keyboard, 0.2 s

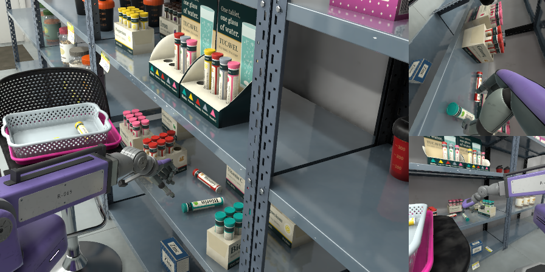R -89 882 1356, 59 80 2, -3 0 100, 34, tips 15 11 122, 15 84 123, 6 37 87, -9 32 78, -18 32 71. Camera 982, 1 45 89, 100 -2 0

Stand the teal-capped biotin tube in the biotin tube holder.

> d7 f8 w1 q7 l3
